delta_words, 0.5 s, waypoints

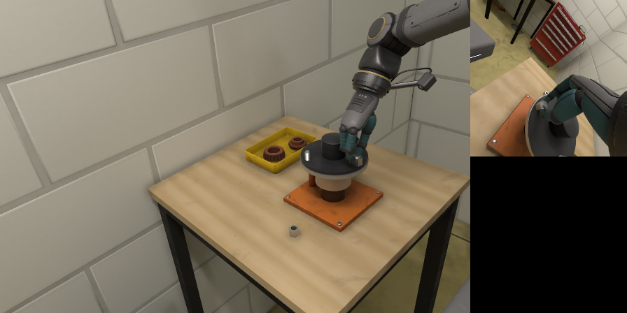R 176 378 588, 1 100 -1, -77 0 -64, 5, tips 9 27 103, 13 50 104, 5 38 53. Base. Camera 504, -6 51 86, 99 12 0

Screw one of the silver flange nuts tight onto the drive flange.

R left 1 up 1 away 1 cw 6 close 5t508518494i503486494m500500500 B500500500
